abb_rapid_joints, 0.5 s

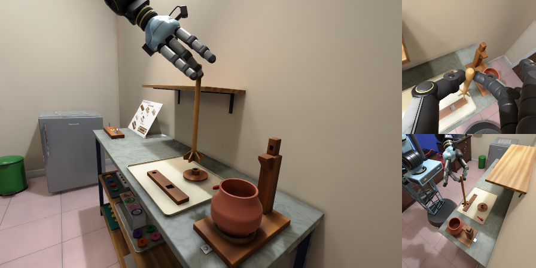R joints -1 1 4 133 100 -32 18, 630 -104 435, 58 -49 -66, -61 -79 5, 9, tips 0 -17 175, 30 100 175, 0 16 177, -30 104 173. Torso joints 590. Camera 246 -513 377, 70 68 -23, 71 -70 7
MoveAbsJ [-0.7,1.0,3.6,133.5,99.7,-32.4,17.7], vmax, fine, tool0;
g_MoveTo 9.4;
Set_thumb [0.0,-16.9,175.1];
Set_index [30.3,99.5,174.8];
Set_middle [0.0,15.8,177.1];
Set_ring [-30.3,104.4,172.6];
Set_torso [590.5];

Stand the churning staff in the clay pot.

MoveAbsJ [6.3,2.0,-3.2,130.9,98.2,-27.5,13.5], vmax, fine, tool0;
g_MoveTo 0.0;
Set_thumb [0.0,2.6,166.3];
Set_index [30.3,99.3,175.0];
Set_middle [0.0,-13.0,162.7];
Set_ring [-30.3,108.5,169.5];
